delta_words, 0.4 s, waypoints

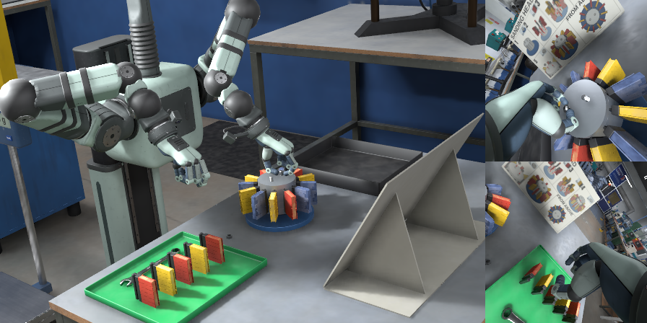R -164 603 1398, 2 100 0, 77 -2 -64, 13, tips 14 21 90, 14 58 91, 5 36 62, -8 34 55. L 30 682 1599, 1 100 1, -93 0 36, 4, tips 15 -29 91, 15 -53 92, 5 -38 53, -8 -36 47. Base. Camera 784, -3 37 93, 100 9 0

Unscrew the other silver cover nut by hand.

R away 1 open 1t500500500i500500501m500500500r500500500 L right 2 down 1 away 2 cw 51 tipleft 1 open 9t499508501i499495500m500501506r500502505 B500500500
